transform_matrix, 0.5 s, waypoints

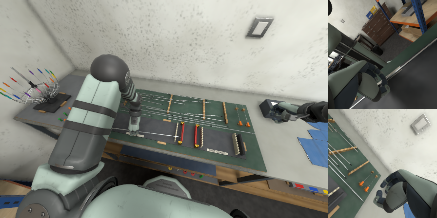R 489 -400 219, 1 1 -100, 100 0 1, 3, tips 15 28 90, 15 51 92, 5 37 62, -9 34 56. L 379 248 32, -1 7 -100, 99 16 0, 0, tips 15 -33 90, 16 -44 92, 6 -36 60, -8 -34 53. Base. Head 12 52. Camera 128 14 627, 60 13 -79, 21 -98 0
right matrix: -0.003 1.000 0.005 0.489 1.000 0.002 0.015 -0.400 0.015 0.005 -1.000 0.219; gripper: 0.003; thumb: 0.015 0.028 0.090; index: 0.015 0.051 0.092; middle: 0.005 0.037 0.062; ring: -0.009 0.034 0.056
left matrix: -0.163 0.987 -0.008 0.379 0.984 0.164 0.067 0.248 0.067 0.003 -0.998 0.032; gripper: 0.000; thumb: 0.015 -0.033 0.090; index: 0.016 -0.044 0.092; middle: 0.006 -0.036 0.060; ring: -0.008 -0.034 0.053
base: 0.000 0.000 0.000
head: 0.210 0.905

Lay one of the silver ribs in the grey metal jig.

right matrix: 0.000 1.000 -0.001 0.489 1.000 0.000 0.000 -0.399 0.000 -0.001 -1.000 0.219; middle: 0.005 0.037 0.063; ring: -0.009 0.034 0.055
left matrix: -0.163 0.987 -0.008 0.379 0.984 0.164 0.067 0.248 0.067 0.003 -0.998 0.065; thumb: 0.015 -0.035 0.089; index: 0.017 -0.042 0.090; middle: 0.006 -0.036 0.059
